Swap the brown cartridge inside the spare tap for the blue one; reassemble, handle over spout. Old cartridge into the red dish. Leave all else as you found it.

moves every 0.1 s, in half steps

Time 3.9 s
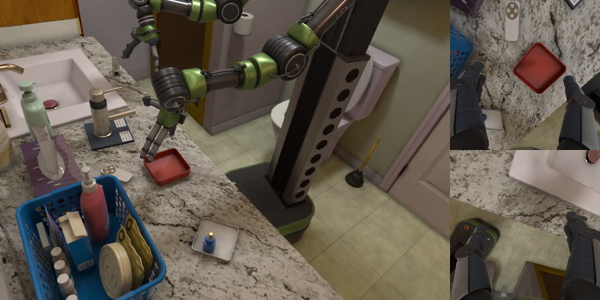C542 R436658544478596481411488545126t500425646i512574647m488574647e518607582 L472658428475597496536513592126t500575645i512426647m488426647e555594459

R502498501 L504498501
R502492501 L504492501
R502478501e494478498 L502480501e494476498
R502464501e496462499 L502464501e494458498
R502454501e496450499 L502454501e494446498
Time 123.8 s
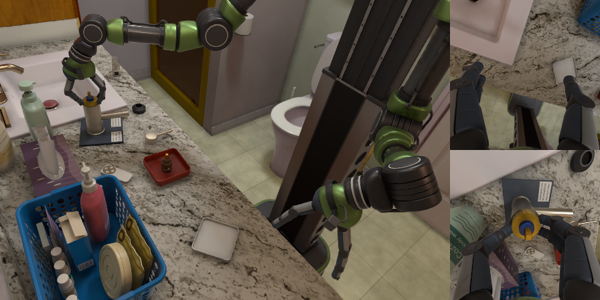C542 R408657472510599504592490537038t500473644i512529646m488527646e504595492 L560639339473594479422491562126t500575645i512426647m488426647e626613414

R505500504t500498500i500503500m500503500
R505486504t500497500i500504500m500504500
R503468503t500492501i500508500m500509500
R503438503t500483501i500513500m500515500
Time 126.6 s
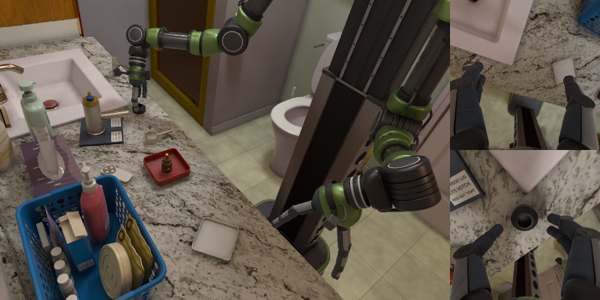C542 R439681511500600503503497600072t500454646i512544646m488544646e523606511 L560639339473594479422491562126t500575645i512426647m488426647e626613414

R502498501
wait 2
R503514499t500505500i500495500m500495500
R503528499
R503540499i500495500m500495500
R503540499t500505500i500495500m500495500
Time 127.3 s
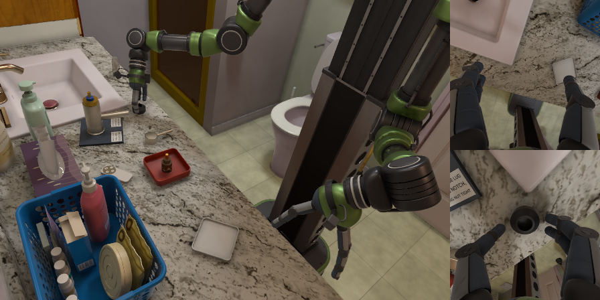C542 R439685511500600503503497600064t500459646i512540646m488540646e521605511 L560639339473594479422491562126t500575645i512426647m488426647e626613414

R502530501t500505500i500495500m500495500
Rt500505500i500495500m500495500
Rt500505500i500495500m500495500
R504504501t500505500i500495500m500495500
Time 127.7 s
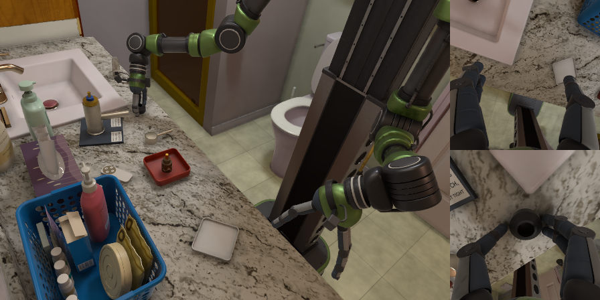C542 R439688511500600502503498600056t500462646i512535646m488535646e520604511 L560639339473594479422491562126t500575645i512426647m488426647e626613414

Rt500505500i500495500m500495500
Rt500505500i500495500m500495500
Rt500505500i500495500m500495500
R503502503t500505500i500495500m500495500
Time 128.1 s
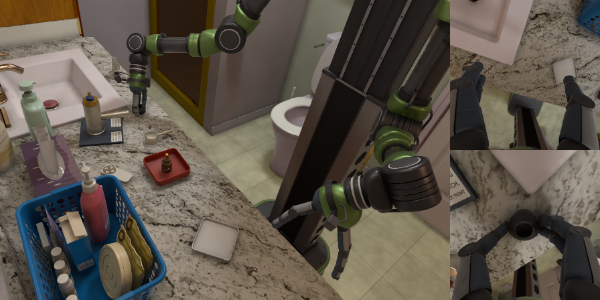C542 R439688511500600502503498600048t500464646i512530647m488529647e520604511 L560639339473594479422491562126t500575645i512426647m488426647e626613414

R503490503t500501500i500501500m500495500
R502474501t500506499i500496499m500496499
R496448492t500520495i500485496m500486496
R488426481t500533488i500475492m500477492
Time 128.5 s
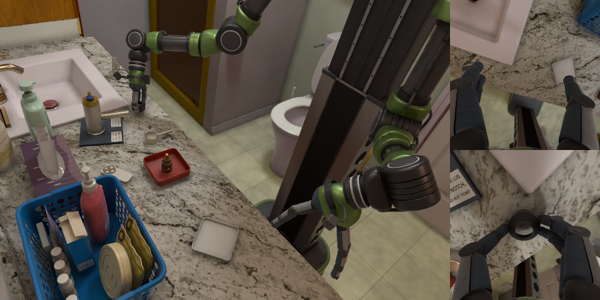C542 R439683511500600503503497600045t500466645i512529646m488528646e521605511 L559639339473594479422491562126t500575645i512426647m488426647e626613414

R473410463t500535486i500473491m500474491
R460406445t500535486i500471490m500472490
R451404435t500533487
R448404432
